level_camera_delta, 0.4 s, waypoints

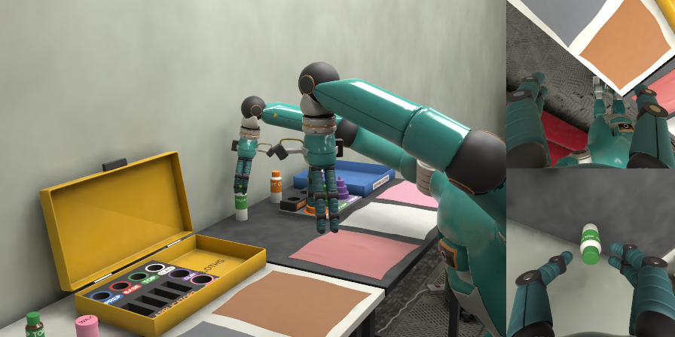R -47 490 1748, -18 98 1, -9 0 -100, 53, tips 0 -36 146, 12 34 146, -12 34 146. L 111 350 1061, 0 100 0, -9 0 100, 126, tips 0 75 145, 12 -74 147, -12 -74 147. Base. Camera 597, -1 24 97, 100 3 0

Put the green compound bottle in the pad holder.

R500546499500500500501t500499499i500500500m500500500 B500500500
